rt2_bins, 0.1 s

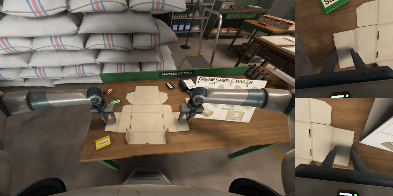R 489 -255 26, 0 5 -100, 0 -100 -5, 52. L 486 260 26, 0 -5 -100, 1 -100 5, 52. Base. Head 0 49. Camera 134 0 673, 66 0 -75, 0 -100 0

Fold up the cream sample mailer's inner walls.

0 128 131 134 131 128 128 155 128 125 134 126 128 128 155 128 128 128 128 128
